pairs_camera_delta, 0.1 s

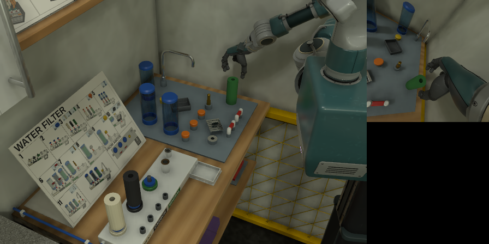R 196 -195 1496, 1 77 63, -69 -45 56, 65, tips 15 7 124, 24 86 126, 7 86 125, -10 40 66, -21 40 59. Base. Camera 962, -2 -77 -64

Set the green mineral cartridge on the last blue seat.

position x=-1 y=+10 z=+8 grip=-10 thumb thumb_x=+0 thumb_y=+6 thumb_z=+0 index index_x=-1 index_y=-4 index_z=+0 middle middle_x=+0 middle_y=-5 middle_z=+0 ring ring_x=+0 ring_y=+0 ring_z=+0 little little_x=+0 little_y=+0 little_z=+0
